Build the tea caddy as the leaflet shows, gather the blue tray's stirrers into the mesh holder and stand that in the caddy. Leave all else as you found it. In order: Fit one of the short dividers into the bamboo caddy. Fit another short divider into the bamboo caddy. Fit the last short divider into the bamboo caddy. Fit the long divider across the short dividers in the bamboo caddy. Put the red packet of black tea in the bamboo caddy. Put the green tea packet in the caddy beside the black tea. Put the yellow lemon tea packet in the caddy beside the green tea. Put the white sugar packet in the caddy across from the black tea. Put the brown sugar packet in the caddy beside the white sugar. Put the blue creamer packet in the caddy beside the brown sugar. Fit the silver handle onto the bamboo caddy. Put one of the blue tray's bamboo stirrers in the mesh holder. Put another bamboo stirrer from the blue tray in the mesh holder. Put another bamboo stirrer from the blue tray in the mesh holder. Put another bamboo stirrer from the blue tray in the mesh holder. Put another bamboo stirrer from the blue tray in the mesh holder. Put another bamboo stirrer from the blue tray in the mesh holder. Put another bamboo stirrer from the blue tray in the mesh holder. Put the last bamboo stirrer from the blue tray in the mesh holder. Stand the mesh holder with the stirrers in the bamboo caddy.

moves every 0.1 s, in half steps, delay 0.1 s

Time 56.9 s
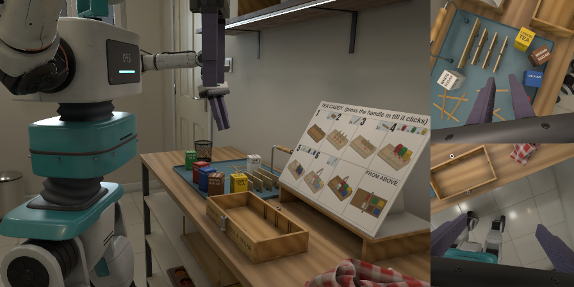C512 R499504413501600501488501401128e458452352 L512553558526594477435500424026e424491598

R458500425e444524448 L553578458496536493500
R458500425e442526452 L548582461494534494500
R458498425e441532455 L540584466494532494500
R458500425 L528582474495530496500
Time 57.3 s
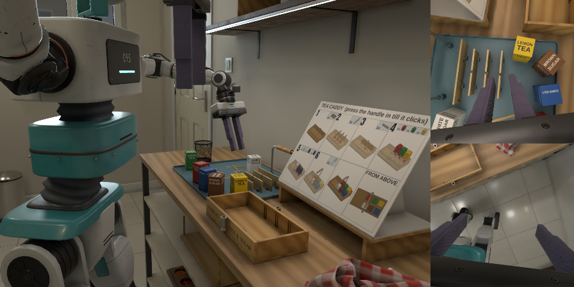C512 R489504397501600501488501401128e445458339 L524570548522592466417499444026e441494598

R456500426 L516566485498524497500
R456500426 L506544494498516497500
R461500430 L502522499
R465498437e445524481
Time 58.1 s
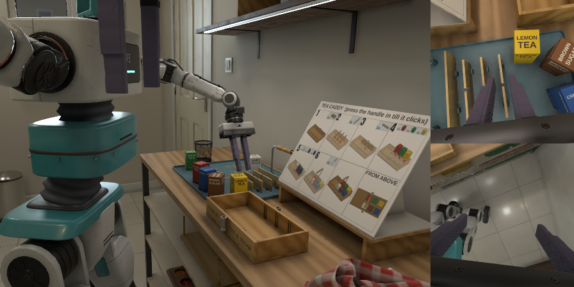C512 R473504367500600501488501401128e418471327 L528586545517590460408500461026e451498596

L500500500
hold
hold
L501514502
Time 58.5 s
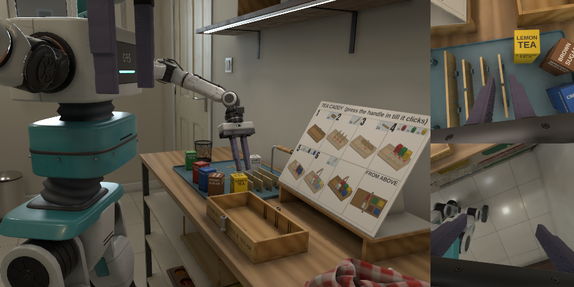C512 R471504365500600500488500401128e416471327 L528586545517590460408500461026e451498596

L502530503
L499536503
L499532503
L498528504
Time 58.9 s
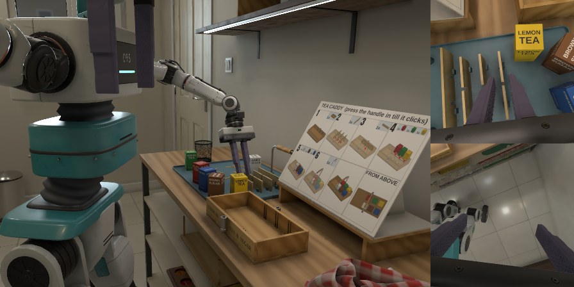C512 R472504365500600500488500401128e416471327 L529591545517590460408500461026e453499595

L499522503
L500514500
hold
hold
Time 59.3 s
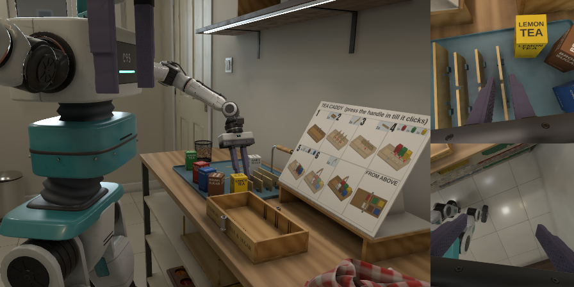C512 R472504365500600500488500401128e416471327 L528596545517590460408500461026e454501595

L500498500500500500474
hold
hold
hold
hold
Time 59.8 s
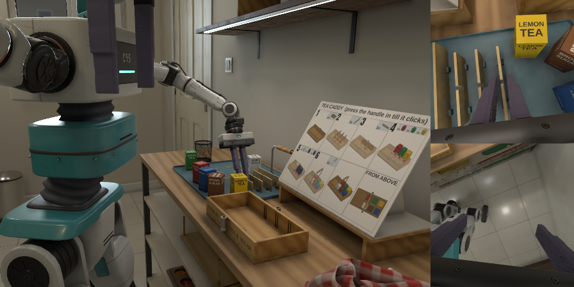C512 R471504365500600500488500401128e416471327 L528596545517590460408500461007e454500595

hold
hold
hold
L500484500
L500464500
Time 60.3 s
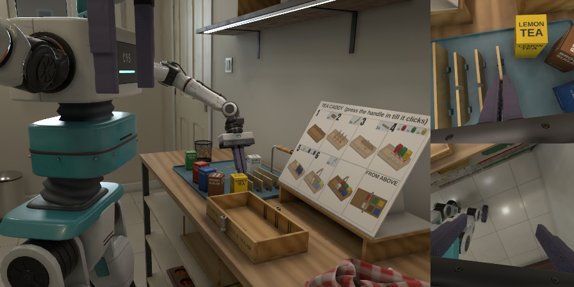C512 R471504365500600500488500401128e416471327 L528596545517590460408500461004e454500595

L499446498500502500500
L499432496500506500500
L496420483500518500500
L493416464498530501500
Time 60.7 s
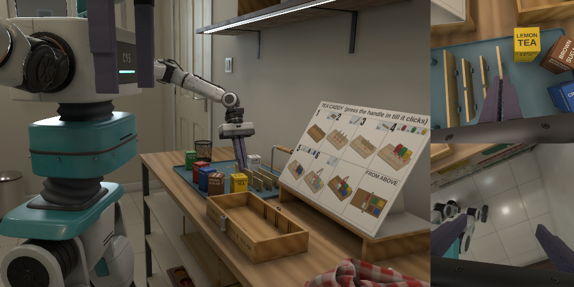C512 R471504365500600500488500401128e416471327 L528582545516590460407500464004e450497596

L491426443498534501500
L490440427500536500500
L491452417500536500500e551498483
L494462411500536500500e559498477
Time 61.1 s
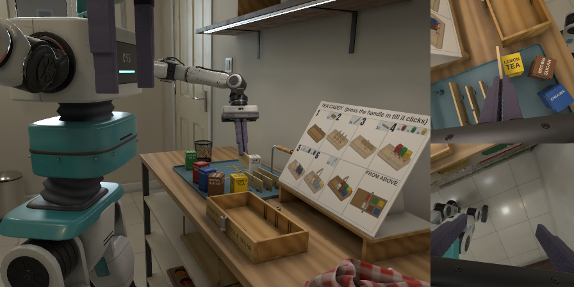C512 R471504365500600500488500401128e416471327 L526568534506590457401500487004e455497595

L493470406498536501500e568502469
L495478405498536501500e572500464
L498482406500534500500
L499486405500534500500
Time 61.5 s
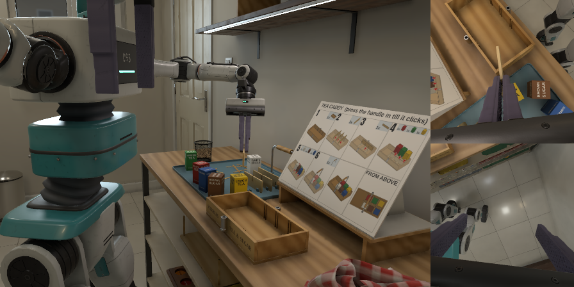C512 R471504365500600500488500401128e416471327 L525561513493590457401500515004e470497588

L502490405500536500500
L502498405500536500500
L505500406499534498500
L506504405497534499500
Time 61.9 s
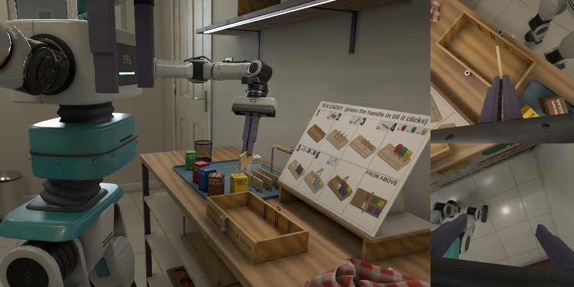C512 R471504365500600500488500401128e416471328 L525559492481590461409499541004e487498574

L508508406499534498500e563502406
L511512409499534498500
L514518409499534498500
L515526411499534498500
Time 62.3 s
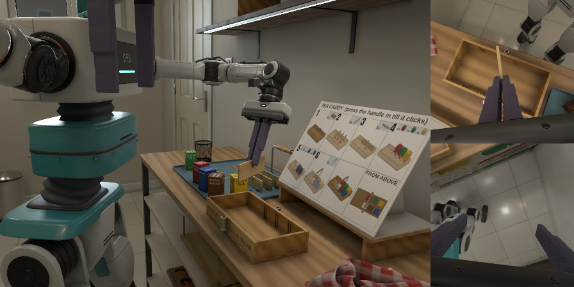C512 R472504365500600500488500401128e416471327 L527560471472590467424500564004e501499554

L517534417499536498500
L518542421499536498500
L518556433501534497500
L517564450501530497500
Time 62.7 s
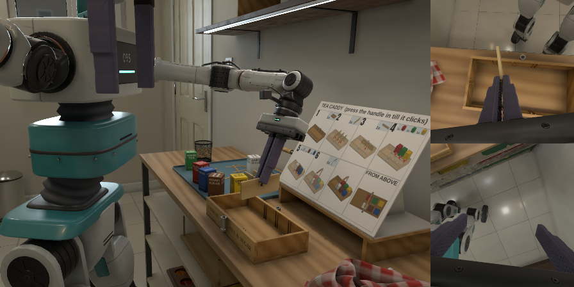C512 R472504365500600500488500401128e416471327 L530568452463590475445500583004e508504526

L512558471499524498500
L505544489499516498500
L504524499501508497500
hold
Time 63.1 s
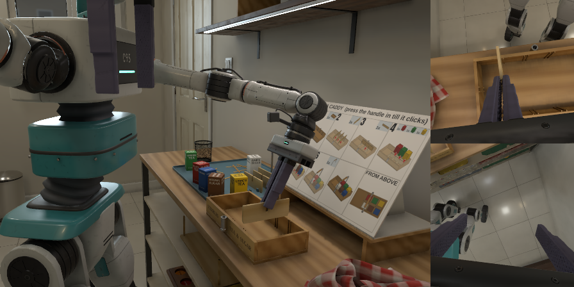C512 R472504365500600500488500401128e416471327 L532580444459590483461500592004e506509507

L501500502
hold
hold
hold
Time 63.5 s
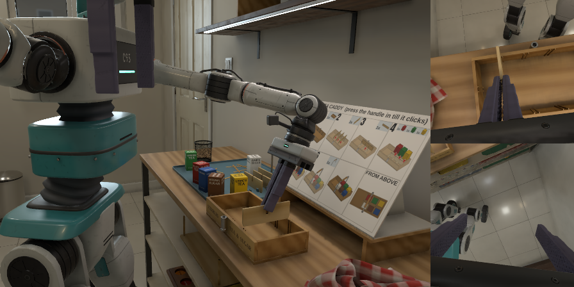C512 R471504365500600500488500401128e416471327 L533581445460590484463500593004e505509506

hold
L503504501
L506510501
L504512502
L503514501
